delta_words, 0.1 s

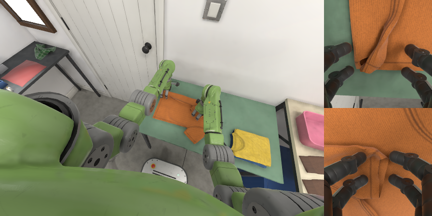R 251 748 365, 0 100 0, -75 0 -66, 29, tips 18 -22 146, 18 23 146, -18 23 147, -18 -23 147. L 29 751 553, 0 100 0, -30 0 -95, 69, tips 18 43 147, 18 -43 146, -18 -43 147, -18 43 147. Base. Camera 1565, 0 87 49, 100 0 0

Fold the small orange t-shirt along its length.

R left 5 near 4t500500500i500500501m500500500r500499500 L left 3 near 9 tipaway 0 open 1t500500500i500500500m500500500r500501500
